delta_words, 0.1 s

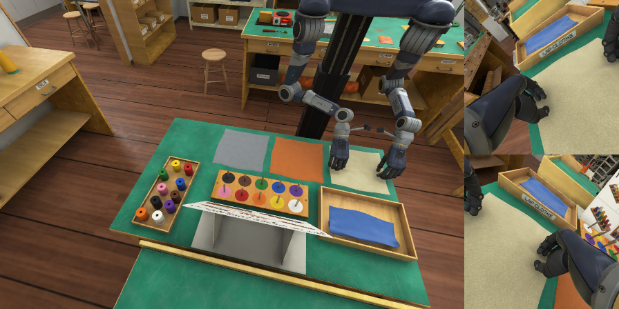R 516 820 616, 11 99 -6, -22 -3 -97, 16, tips 16 33 124, 21 63 125, 4 66 125, -13 63 122, -28 65 109. L 695 820 573, -12 99 -1, 22 3 98, 18, tips 15 -32 124, 21 -63 125, 4 -67 125, -12 -63 122, -28 -65 109. Base. Camera 836, 0 77 64, 100 0 0

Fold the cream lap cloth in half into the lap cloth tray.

R down 2 away 1 tipaway 0 close 16t501510496i500494498m500495498r500497500l500497500 L down 1 tipaway 0 close 18t503475490i499512496m500508498r500501500l500502500 B500500500
